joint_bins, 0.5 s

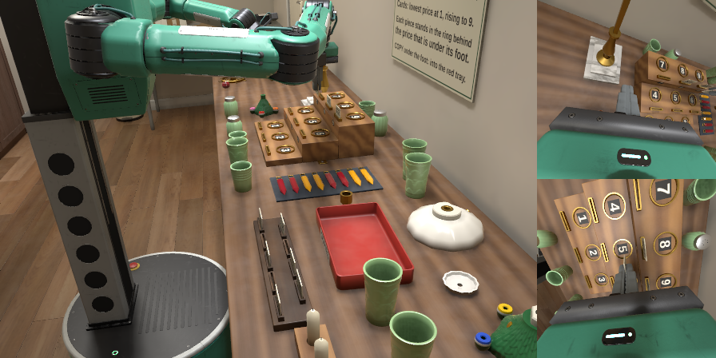R joints 83 12 -82 84 85 -88 -18, 602 63 940, 0 14 -99, 100 -1 0, 1. L joints 84 83 -95 125 -122 41 -123, 562 356 945, 66 -26 -70, -8 -96 27, 0. Torso joints 601. Base. Camera 304 -1229 1313, 9 89 -46, 99 -14 -6

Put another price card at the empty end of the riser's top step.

129 70 126 46 126 138 104 0 128 128 128 128 128 128 128 1 128 128 128 128
